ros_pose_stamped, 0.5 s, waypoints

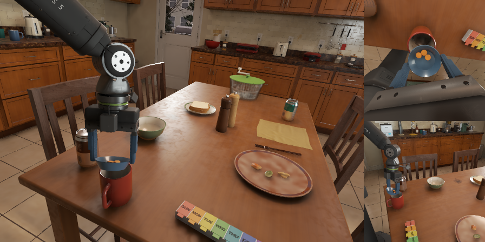R 70 -371 147, -15 6 -99, -35 -94 0, 82. Camera -379 -348 451, 84 -36 -41, -35 -93 9
pose: {position: {x: 0.0699, y: -0.3711, z: 0.1473}, orientation: {x: -0.981, y: 0.175, z: 0.077, w: 0.015}}
gripper: {position: 0.0815}

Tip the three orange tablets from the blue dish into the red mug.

pose: {position: {x: 0.0613, y: -0.3685, z: 0.1513}, orientation: {x: -0.951, y: 0.170, z: 0.256, w: 0.044}}
gripper: {position: 0.0700}
